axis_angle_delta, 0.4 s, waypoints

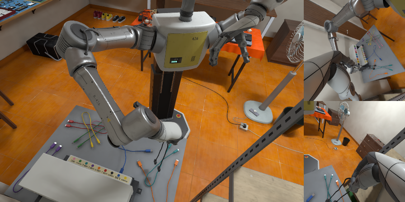R 588 -222 328, -9 0 -100, 0 100 0, 0, tips 19 46 124, 20 57 125, 7 49 67, -12 47 60. L 441 29 566, 50 0 -86, 13 99 8, 104, tips 9 10 133, 25 -112 135, 7 -113 135, -11 -113 131. Base. Camera 879 -369 923, -63 17 -76, 21 98 4

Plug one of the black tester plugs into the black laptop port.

right position: 0.0 0.0 0.0; rotation: 0.25 -0.75 0.62 0.3; thumb: 0.2 1.7 -0.8; index: 0.3 -1.6 -1.0; middle: 0.0 0.0 0.0; ring: 0.0 0.0 0.0
left position: 0.0 0.0 0.0; rotation: -0.91 -0.41 -0.10 0.2; thumb: 0.0 0.0 0.0; middle: 0.0 0.0 0.0
base: 0.0 0.0 0.0
